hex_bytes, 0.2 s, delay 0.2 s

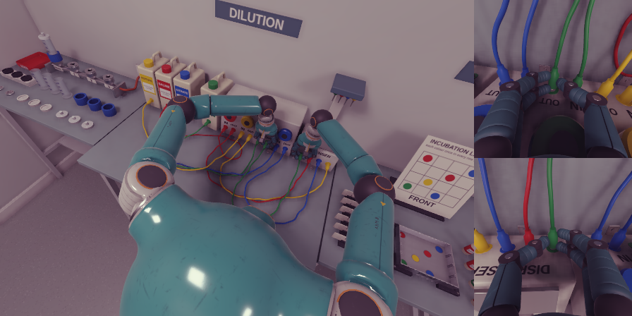R 336 726 642, 2 99 15, -94 -3 33, 9, tips 0 -13 145, 12 14 146, -12 11 146. L 189 727 706, 18 97 14, -92 12 37, 7, tips 0 13 145, 12 -11 146, -12 -10 144. Base. Camera 784, 6 76 64, 100 -8 0

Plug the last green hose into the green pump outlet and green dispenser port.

83480E82280E76E857E058007F480280080080080080080083A7FF81A7FB7AA817E198008128048007F18018007EF800800800800
